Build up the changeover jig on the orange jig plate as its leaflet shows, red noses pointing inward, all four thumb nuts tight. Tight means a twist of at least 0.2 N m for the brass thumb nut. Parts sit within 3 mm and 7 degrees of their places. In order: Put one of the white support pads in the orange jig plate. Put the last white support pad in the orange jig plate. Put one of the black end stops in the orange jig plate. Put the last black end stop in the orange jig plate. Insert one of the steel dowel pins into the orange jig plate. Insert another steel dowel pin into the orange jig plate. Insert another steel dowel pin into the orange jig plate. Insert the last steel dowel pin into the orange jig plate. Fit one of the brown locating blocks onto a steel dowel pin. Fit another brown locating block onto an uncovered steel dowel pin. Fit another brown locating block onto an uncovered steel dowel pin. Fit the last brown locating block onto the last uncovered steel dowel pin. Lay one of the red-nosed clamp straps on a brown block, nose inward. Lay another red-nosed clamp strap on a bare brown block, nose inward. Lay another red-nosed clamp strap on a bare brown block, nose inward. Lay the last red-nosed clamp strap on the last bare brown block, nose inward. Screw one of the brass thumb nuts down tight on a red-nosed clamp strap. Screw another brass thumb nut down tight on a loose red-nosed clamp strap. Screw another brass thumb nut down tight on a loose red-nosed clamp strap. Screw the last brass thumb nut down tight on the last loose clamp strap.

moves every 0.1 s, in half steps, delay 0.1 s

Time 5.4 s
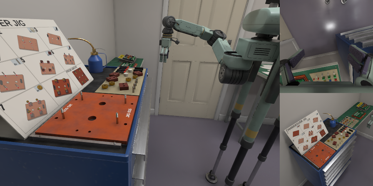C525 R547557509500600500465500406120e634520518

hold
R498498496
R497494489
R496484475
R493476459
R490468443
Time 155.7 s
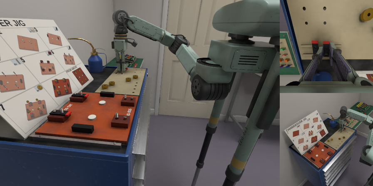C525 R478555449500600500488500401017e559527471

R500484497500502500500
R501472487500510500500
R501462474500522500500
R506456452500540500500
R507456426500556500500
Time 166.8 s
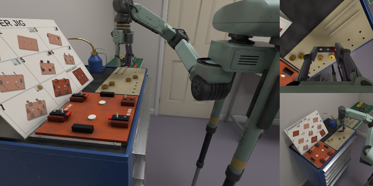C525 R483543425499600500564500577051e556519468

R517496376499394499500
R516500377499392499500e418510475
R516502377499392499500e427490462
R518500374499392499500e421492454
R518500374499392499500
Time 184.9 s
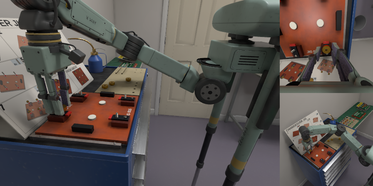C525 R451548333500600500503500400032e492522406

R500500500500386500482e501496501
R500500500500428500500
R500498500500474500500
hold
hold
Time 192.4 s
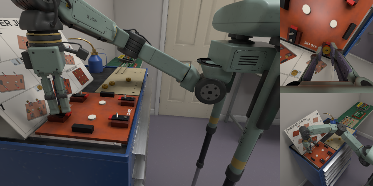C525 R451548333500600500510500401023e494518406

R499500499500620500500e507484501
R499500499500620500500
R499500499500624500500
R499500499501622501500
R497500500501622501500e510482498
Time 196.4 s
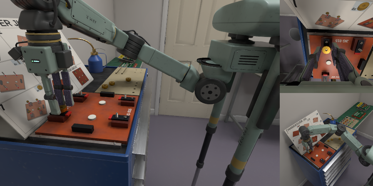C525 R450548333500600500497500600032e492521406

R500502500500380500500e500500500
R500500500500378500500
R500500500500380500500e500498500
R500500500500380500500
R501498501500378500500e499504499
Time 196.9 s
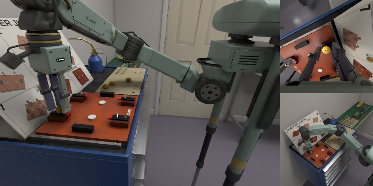C525 R450548333500600500409500541032e492522405

R500500500500380500500e503494500
R499500499500378500500
R500498500500378500500e499504499
R500502500500380500500e503494503
R500500500500380500500
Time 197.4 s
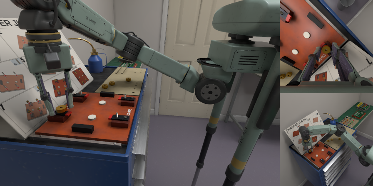C525 R450548333500600500431500427032e492522405

R501498501500378500500e499504499
R500500500500376500500e503498503
R500500500500376500500
R500500500500380500500
R500502500500388500482
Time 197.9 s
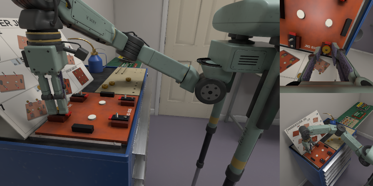C525 R451548333500600500526500404032e492522405

R500502500500430500500
R500500500500474500500
hold
hold
hold
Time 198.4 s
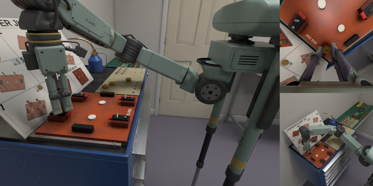C525 R450548333500600500564500423024e490525405

hold
hold
R500500497500508500500
R500500497500550500500
R500500497500594500500
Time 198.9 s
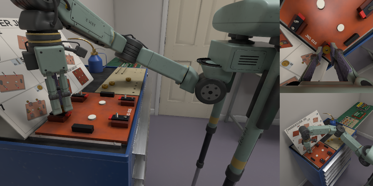C525 R450548333500600500559500419023e490525405

R500500497500618500500
R499500499500624500500
R499500499501626501500
R499500499501624501500
R499500499500622500500
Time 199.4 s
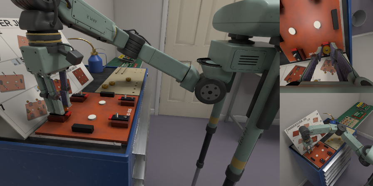C525 R451548333500600500457500410023e493520406

R499500499500622500500e517468502
R499500499500624500500
R499500499500624500500
R497500500500622500500e503494500
R497500500501622501500
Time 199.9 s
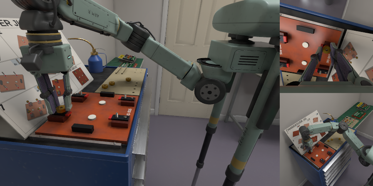C525 R451548333500600500400500500023e497513406

R499500501501624501500e499502499
R499500501500620500500
R499500501500622500500e497504500
R499500501500624500500
R499500501500622500500e499502501
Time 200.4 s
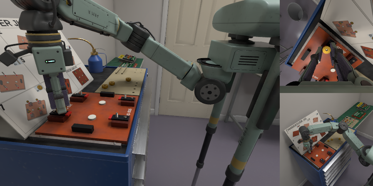C525 R451548333500600500457500590023e497513406

R499500501500622500500e500500500
R500500500500622500500e497504500
R501498501500620500500e500500500
R501498501500622500500e497504500
R501498501500620500500e500498500
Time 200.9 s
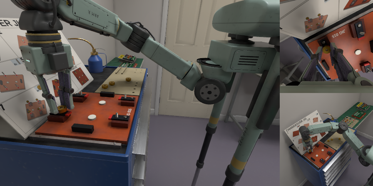C525 R450548333500600500572500570023e497513407

R501498501500620500500
R501498501500612500500
R500498500501572499500
hold
R501498499500504500500
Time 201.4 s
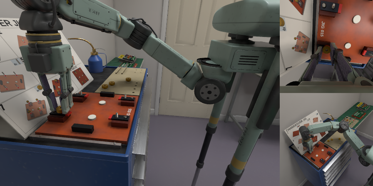C525 R450548333500600500600500501023e499509406

hold
hold
R501498499500498500510
R501498499500490500509
R501498499500450500500
R499500501500406500500
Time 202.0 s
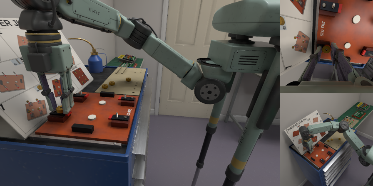C525 R451548333500600500599500516032e498510406

R499502501500384500500
R500502500500378500500
R501502501500378500500
R500500500500378500500e483532498
R500500500500380500500
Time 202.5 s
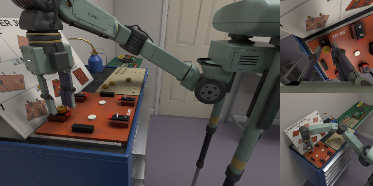C525 R451548333500600500540500591032e495516407

R500502500500380500500
R500500500500378500500
R500500500500380500500
R500500500500380500500e500500497
R500500500501378501500
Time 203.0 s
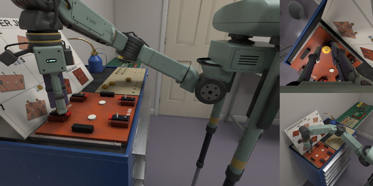C525 R450548333500600500427500569032e492522406

R500498500501378501500e501498499
R500502500500380500500e501496501
R500500500500380500500
R500500500500378500500e500500500
R500500500501380499500e501496499
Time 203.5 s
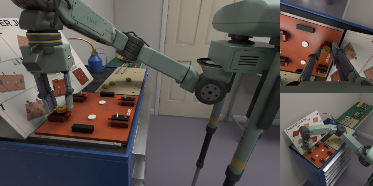C525 R451548333500600500403500474032e492522406

R500500500500380500500
R500500500500378500500e500498500
R500500500500380500500e503494503
R500498500500380500500
R500500500500380500500e501498501
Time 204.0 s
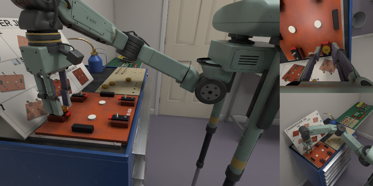C525 R451548333500600500481500402032e492522406

R500502500500380500500
R501500501500386500482
R500502500500428500500
hold
R500500500500496500500
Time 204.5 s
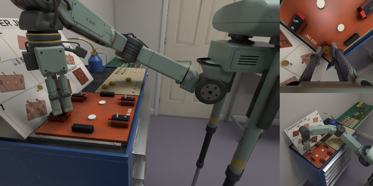C525 R450548333500600500563500423024e491524405

hold
hold
R501500499500508500500
R501500499500546500500
R501500499500588500500
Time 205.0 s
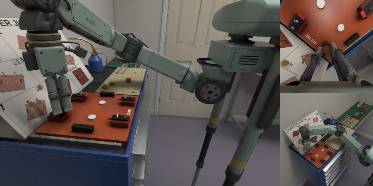C525 R450548333500600500552500415023e491523405

R500500500500608500500e513474506
R500500500500614500500
R500500500500614500500
R499500499500612500500
R499500499500612500500
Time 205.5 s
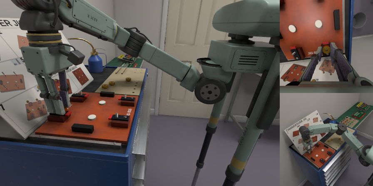C525 R451548333500600500464500407023e494518407

R499500499500614500500
R499500499500612500500
R499500499500614500500e504490498
R499500499500614500500
R499500499500612500500e500500497
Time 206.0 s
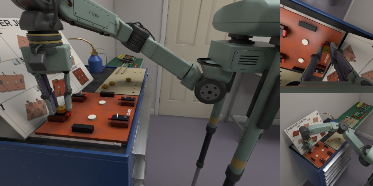C525 R451549333500600500401500485023e497513407

R499500499500614500500e499504499
R497500500500612500500e501498499
R499500501500614500500e499500499
R499500501500616500500e499500499
R499500501500614500500e496504499
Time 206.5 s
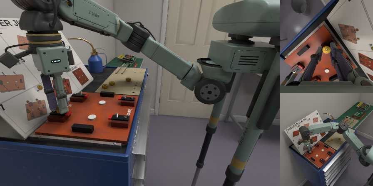C525 R451549333500600500446500584023e497513407

R499500501500614500500
R499500501500612500500e499502499
R499500501500614500500
R500500500500614500500e499502499
R500500500500616500500e497504500
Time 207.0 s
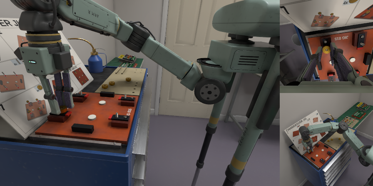C525 R450549333500600500537500593023e497512406

R501500501500614500500e500498500
R501500499500608500500e499502499
R501500499500570500500
hold
hold
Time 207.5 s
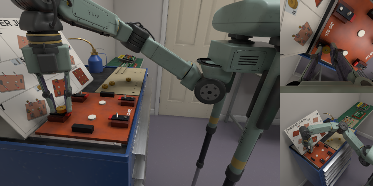C525 R450549333500600500592500539024e497513407

hold
hold
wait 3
R500502500500520500500
R500502500500540500500
R501502501500552500500
